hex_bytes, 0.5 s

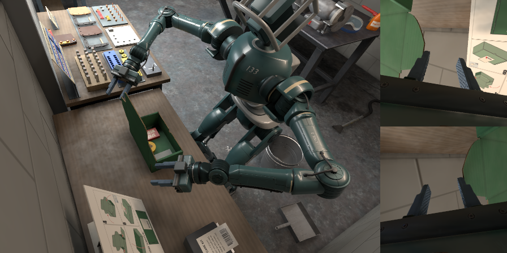R -220 709 727, -36 42 -83, 92 2 -38, 52. L -17 711 375, -90 42 13, -14 0 -99, 51. Base. Camera 1647, 10 77 64, 99 -13 0

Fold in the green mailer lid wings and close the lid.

84D9A675A80080080087785166174D7F88077FD88D800800800
